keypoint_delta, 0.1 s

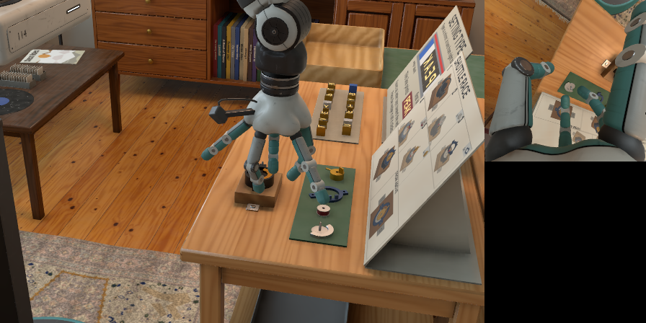R 66 511 934, -1 100 0, 59 0 81, 53, tips 0 -42 147, 113 -37 129, 18 25 147, -18 25 147, -113 -37 129. Camera 661, 1 46 89, 100 -3 0

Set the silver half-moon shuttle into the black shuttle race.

R534522522512499518492499480t500511499i500500500m493490499r507490499l500500500
